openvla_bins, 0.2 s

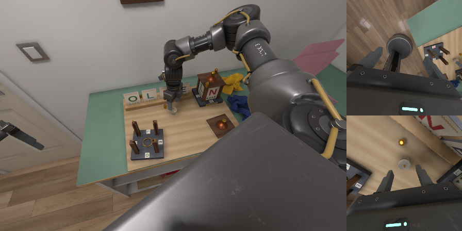R 1 -63 754, 0 60 80, 51 -69 51, 60. L -340 111 283, 0 60 80, 45 -72 54, 110. Base. Head -36 53. Camera 655, 0 -60 -80

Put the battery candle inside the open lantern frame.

127 130 130 128 128 128 138 128 128 128 128 128 128 255 128 128 128 128 128
